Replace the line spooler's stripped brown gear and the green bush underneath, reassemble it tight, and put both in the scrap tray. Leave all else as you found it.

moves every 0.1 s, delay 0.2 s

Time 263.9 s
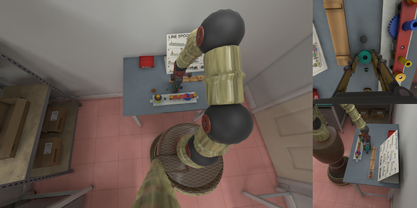C569 R537721370501600500510500401042e541560320

hold
hold
hold
hold
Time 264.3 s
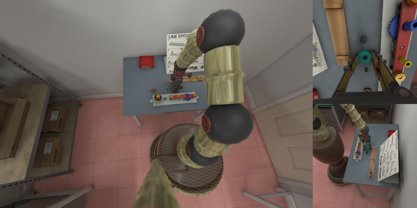C569 R537721370500600500510500401041e541560320

R501493499
R501486499
R501475499
R501467499
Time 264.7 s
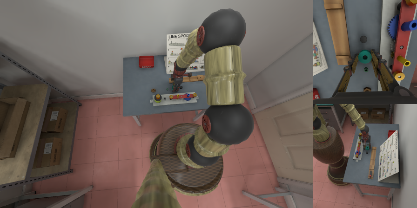C569 R537720370500600500510500401041e541560319

R501462499
R501465496
R502471491
R503477483
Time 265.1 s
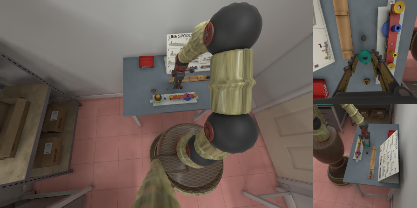C569 R537706370500600500510500401041e541552311

R505486474
R506493469
R506498468
R506500470
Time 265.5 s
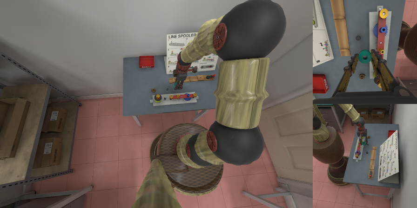C569 R539699362500600500510500401041e542545301

R505502474
R504504479
R503505485
R502505492
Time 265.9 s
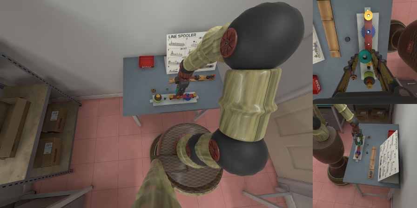C569 R540699350500600500510500401041e543542294

R501503497
hold
hold
hold
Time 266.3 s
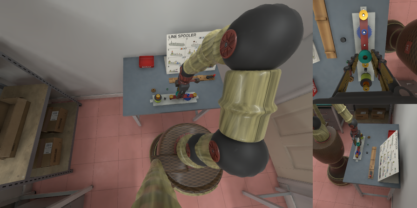C569 R541702347500600500510500401041e544542294

R501499499
R501501500
R501502500
R501502499
R501502499
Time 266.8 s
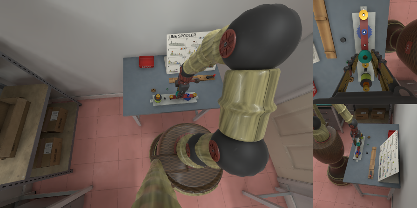C569 R541702348500600500510500401041e544543295

R501502499
R501502499
R501503499
R501504499
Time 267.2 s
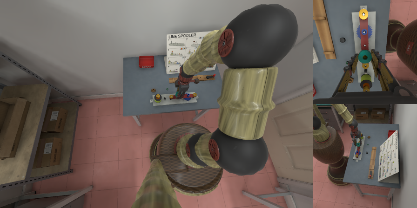C569 R541704348500600500510500401041e544543296

R501504499
R500504499
R500504499
R501504499
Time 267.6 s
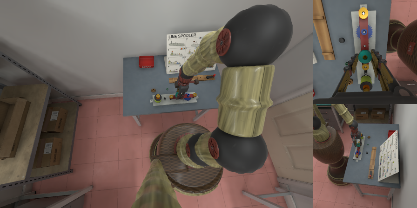C569 R541706347500600500510500401041e543545298

R501504500
R501504499
R501504499
R501503499
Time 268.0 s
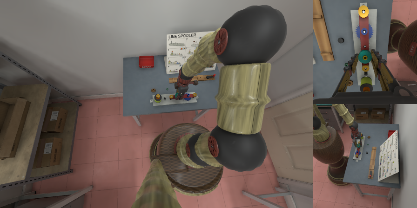C569 R541709348500600500510500401041e543546300

R501501499
hold
hold
R501500499500500500514
hold
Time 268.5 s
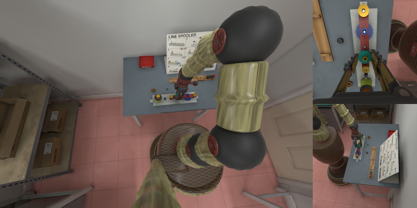C569 R541710348500600500510500401041e543547301

hold
hold
R501498499
hold
R501495499
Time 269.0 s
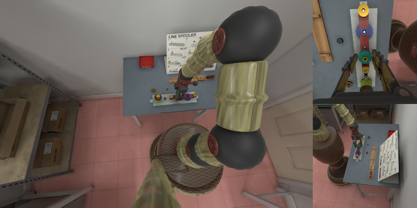C569 R541710348500600500510500401053e543547301

R501490499
R502482501500500500479
R503474505
R506475512
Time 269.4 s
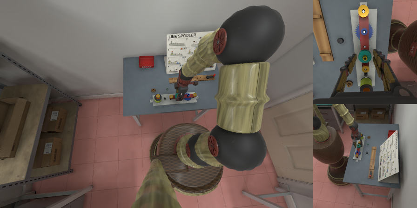C569 R541709347500600500510500401055e543546299

R509484521
R512493529
R514497535
R515500535
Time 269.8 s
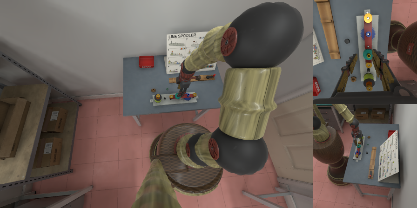C569 R543700353500600500510500401047e545543297

R514504530
R510512521
R507520513
R504526506
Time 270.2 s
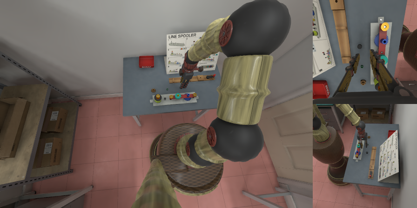C569 R548701367500600499510499401034e547547305

R501526502
R500521499
R500513499
R501507499
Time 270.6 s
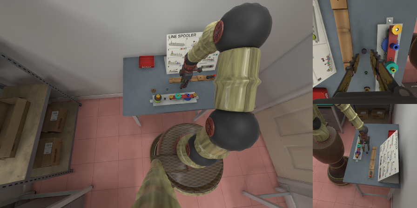C569 R550711371500600499510499401034e548554314

hold
hold
R500498499
hold
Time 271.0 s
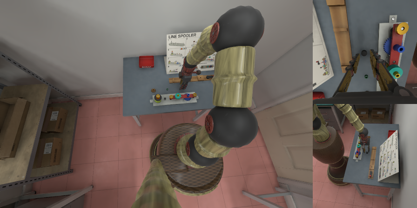C569 R550716371500600499510499401034e548557317

hold
R502502500
R503506501
R503510501
R502512500
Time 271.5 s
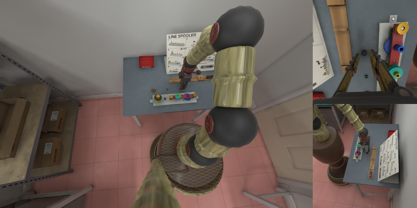C569 R550716372501600500510500401034e548557317

R501510499
R501506500
hold
hold
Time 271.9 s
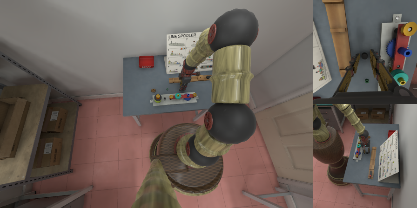C569 R551721372500600499510499401034e548560320

R500498499500500500478
hold
hold
hold
hold
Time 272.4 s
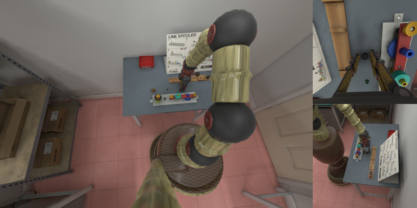C569 R551722372501600499510499401034e548561321

hold
hold
hold
hold
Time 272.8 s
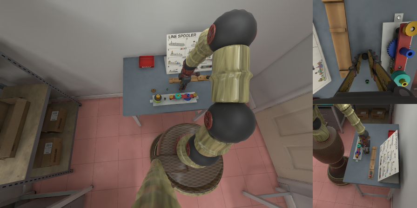C569 R551722372501600499510499401021e548561321

hold
R501499499500500500490
hold
hold
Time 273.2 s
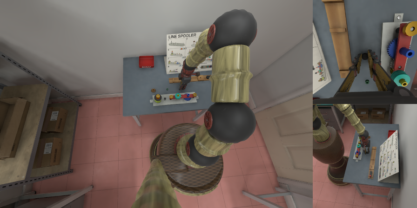C569 R551722372501600499510499401020e548561321

hold
hold
hold
R500492499
R500485499
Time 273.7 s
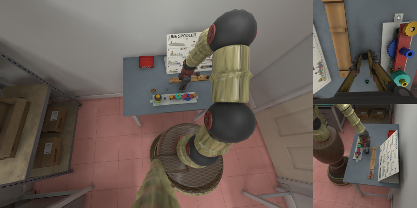C569 R551722372501600499510499401020e548561321

R501473499
R501464499
R500461498500500501500
R499465496
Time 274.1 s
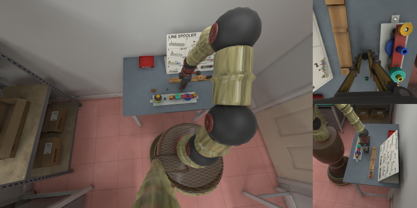C569 R551716372501600500510500401020e548557317

R496472489
R493479480
R489488471
R487495467
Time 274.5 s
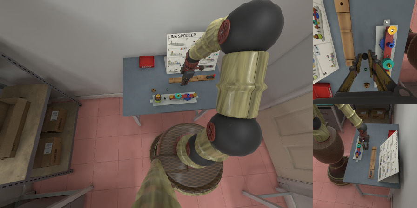C569 R550702370500600500510500401020e548548307

R487499466
R488500469
R490501473
R492503478
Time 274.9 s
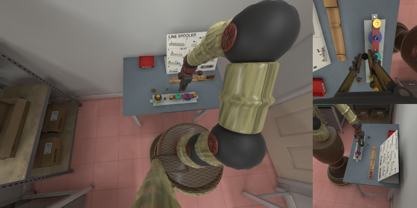C569 R545699357500600500510500401020e545543298

R495505485
R498506492
R500503497
hold
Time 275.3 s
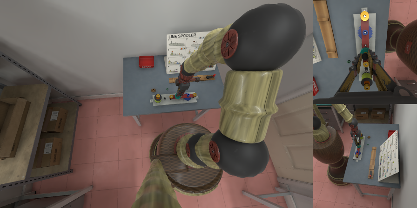C569 R541701348500600500510500401020e544542294

hold
R501499499
R501501499
R501502499
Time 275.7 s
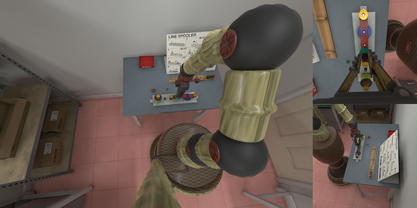C569 R541702347500600500510500401020e544543294

R501502500
R501502500
R501502499
R501501499
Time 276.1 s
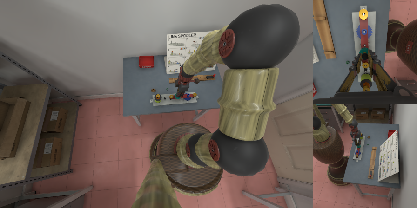C569 R541703348500600500510500401020e544543295

R501501499
R501502499
R501502499
R501502499
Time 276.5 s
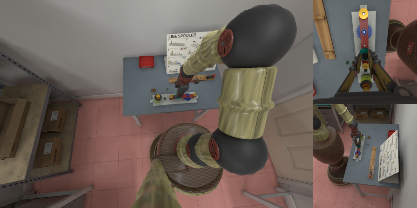C569 R541705348500600500510500401020e544544296

R501501499
R501502499
hold
R501499499
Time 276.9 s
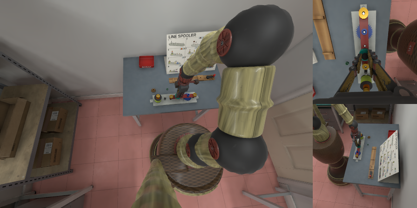C569 R541705348500600500510500401020e544545297

hold
hold
hold
hold
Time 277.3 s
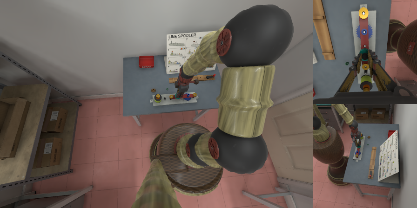C569 R541706348500600499510499401020e544545297

hold
R501498499500500500514
hold
hold
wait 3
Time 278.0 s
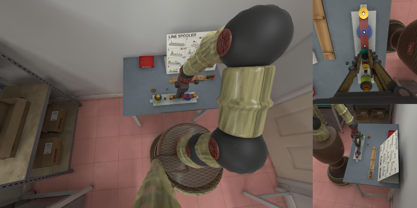C569 R541705347500600500510500401025e544545297

R501497499
R502492500
R504486502500500500504
R511484506
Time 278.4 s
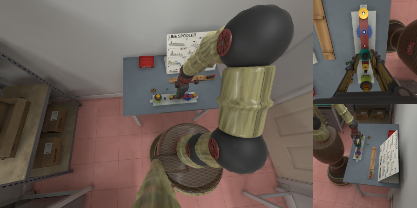C569 R541705347500600500510499401034e544544297

R519486512
R527491518
R532497522
R538500526500499500500
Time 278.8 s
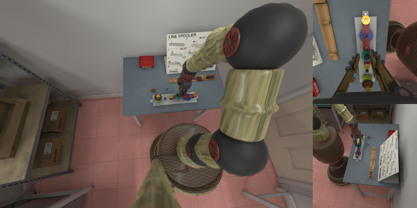C569 R545700351500600500510500401034e546542295

R543500529
R545499531501499499500
R545499531
R545499531
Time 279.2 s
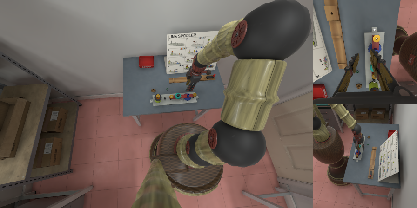C569 R561699362499600499511499401038e553545301

R545500532
R545500532500499499500
R544500531
R541499529501499499500
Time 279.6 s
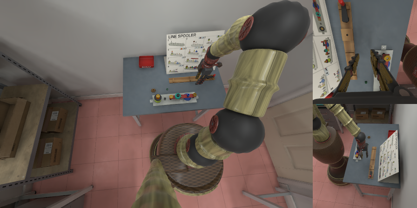C569 R580700375499600499512499401038e562551310

R537500526
R532500523
R527503519
R519510514
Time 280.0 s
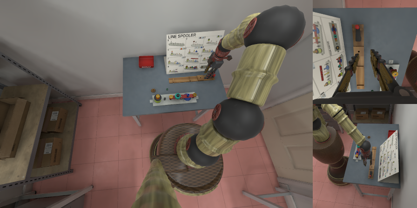C569 R597700388499600499513499401038e571558318

R512516508
R505514504501499499500
R501508501
hold
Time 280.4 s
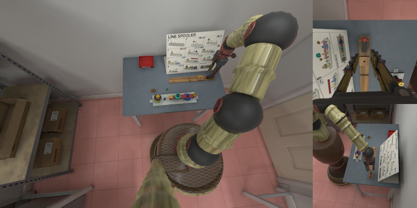C569 R606705394499600499513499401038e576565324

hold
R499498499
hold
hold
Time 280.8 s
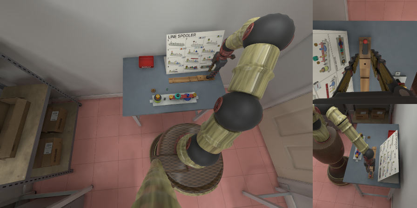C569 R607708395500600500514500401038e577566325

hold
R498498499
R497498499
hold
hold
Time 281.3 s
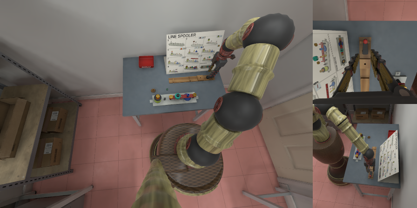C569 R607708395500600500514500401038e576566325

R500499499
R501502498
R502507498
R502514498
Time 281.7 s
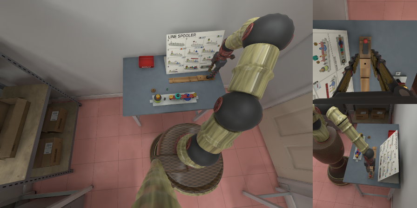C569 R607708395500600500514500401038e576566325

R501519499
R500520499500501500500
R499517499
R499510499
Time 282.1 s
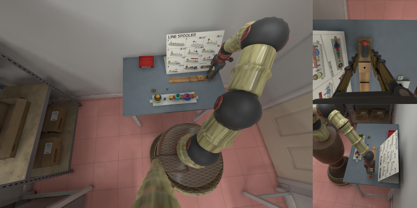C569 R608715395500600499514499401038e578570327

R499506499
hold
hold
R499498499500500499479
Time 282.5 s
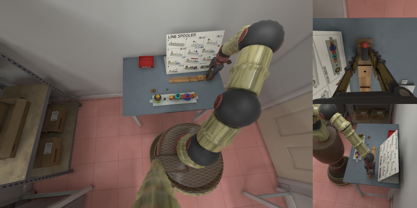C569 R608720395500600499513500401038e579573329

hold
hold
hold
hold
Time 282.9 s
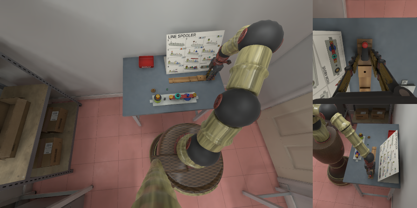C569 R608721395500600499513499401037e579574330

hold
hold
hold
hold
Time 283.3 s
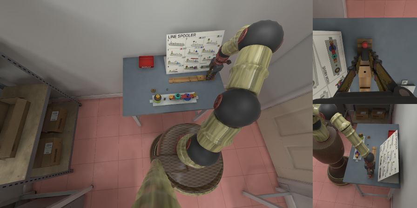C569 R608721395500600499513499401024e579574330

R499498499500500500490
hold
hold
hold
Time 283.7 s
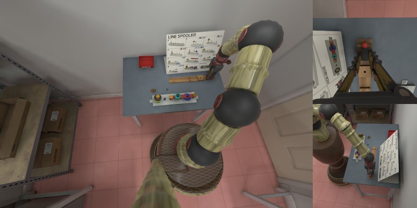C569 R608721395500600499513499401024e579574330

hold
R500492499
R500484499
R499474499
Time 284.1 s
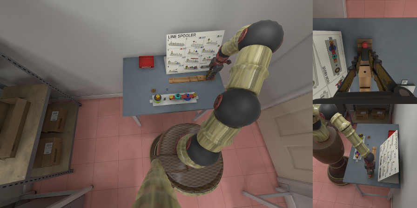C569 R608720395500600499513499401024e579574330

R498467497
R494466495
R490471490
R483481484
